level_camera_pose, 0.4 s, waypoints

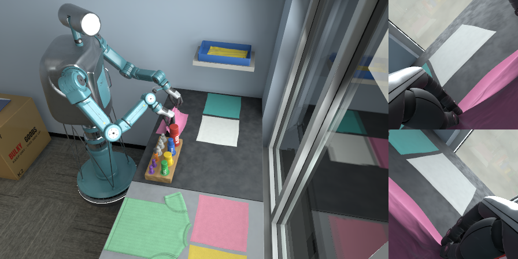R -131 1112 1248, 2 100 0, 99 -2 -12, 0, tips 15 40 125, 21 53 126, 4 49 124. L -103 1112 1432, 2 100 -1, -97 2 25, 0, tips 8 -49 121, 17 -55 126, 4 -62 125. Base. Camera 1193, 1 68 73, 100 -2 0
R467778562502600500599498488000t500500500i500500500m500500500 L474778608502600499403502525000t500500500i500500500m500500500 B500500500

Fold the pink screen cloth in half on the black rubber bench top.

R465770562505600500600495493000t503528486i498479490m501493496 L469770608505600499403505522000t510479489i503520491m501508497
